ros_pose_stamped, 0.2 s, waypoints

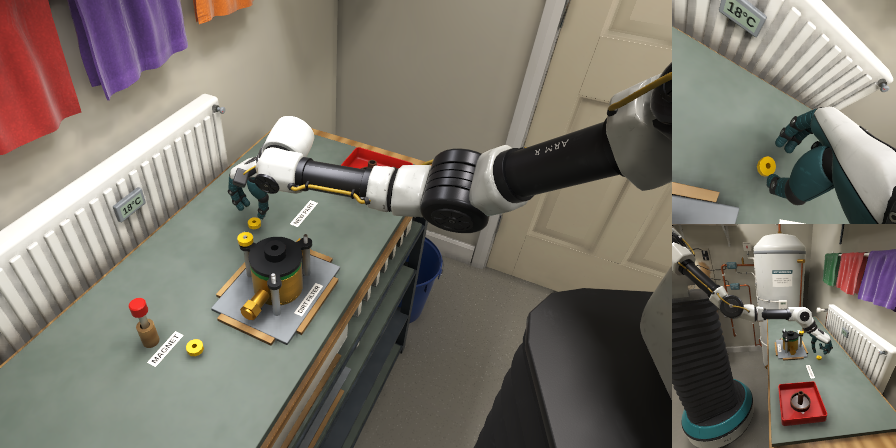R 546 -550 72, -1 0 -100, 82 -58 0, 36, tips 15 21 124, 24 72 126, 6 72 126, -10 40 66, -21 39 59. Base. Camera 336 233 756, 3 -74 -67, -100 -6 2
pose: {position: {x: 0.5462, y: -0.5501, z: 0.0720}, orientation: {x: -0.887, y: -0.461, z: 0.003, w: 0.001}}
gripper: {position: 0.0356}
thumb: {thumb_x: 0.0145, thumb_y: 0.0212, thumb_z: 0.1243}
index: {index_x: 0.0237, index_y: 0.0717, index_z: 0.1256}
middle: {middle_x: 0.0064, middle_y: 0.0720, middle_z: 0.1255}
ring: {ring_x: -0.0101, ring_y: 0.0405, ring_z: 0.0657}
little: {little_x: -0.0211, little_y: 0.0393, little_z: 0.0592}
base: {forward: 0.0000, left: 0.0000, turn_left: 0.000}

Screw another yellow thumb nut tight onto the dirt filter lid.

pose: {position: {x: 0.5465, y: -0.5494, z: 0.0597}, orientation: {x: -0.888, y: -0.460, z: 0.001, w: 0.001}}
gripper: {position: 0.0355}
thumb: {thumb_x: 0.0147, thumb_y: 0.0213, thumb_z: 0.1243}
middle: {middle_x: 0.0064, middle_y: 0.0719, middle_z: 0.1256}
ring: {ring_x: -0.0102, ring_y: 0.0404, ring_z: 0.0657}
little: {little_x: -0.0214, little_y: 0.0393, little_z: 0.0586}
base: {forward: 0.0001, left: -0.0001, turn_left: 0.000}
